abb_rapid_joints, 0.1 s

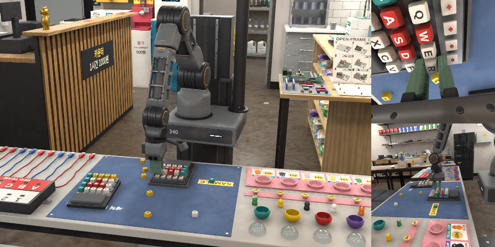R joints 5 36 123 0 21 -101, 427 -32 40, 0 0 -100, 100 10 0, 17. Torso joints 462. Base. Camera 1700 434 651, -91 -26 -31, -28 96 0
MoveAbsJ [5.0,35.5,122.9,0.4,21.3,-100.9], vmax, fine, tool0;
g_MoveTo 17.2;
Set_torso [462.0];
Set_base [0.0,0.0,0.0];

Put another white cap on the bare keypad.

MoveAbsJ [5.0,35.5,123.0,0.4,21.3,-100.9], vmax, fine, tool0;
g_MoveTo 32.2;
Set_base [-0.1,0.0,0.0];
